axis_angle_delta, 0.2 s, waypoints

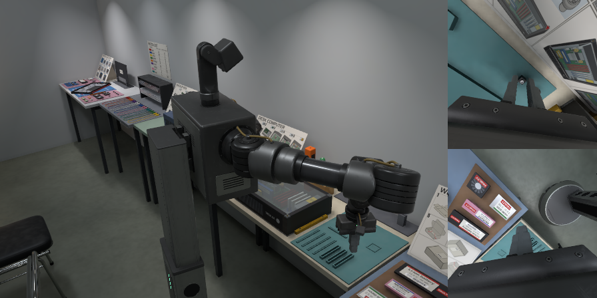R 369 -371 232, 0 0 -100, -94 33 0, 0. L 474 601 31, 0 0 -100, 67 -74 0, 20. Base. Camera -323 -1131 1054, 31 85 -42, 93 -37 -7

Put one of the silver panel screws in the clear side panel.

right position: 0.0 0.0 0.0
left position: 0.0 0.0 0.0; rotation: -0.90 -0.44 0.07 0.4; gripper: 0.0
base: 0.0 0.0 0.0
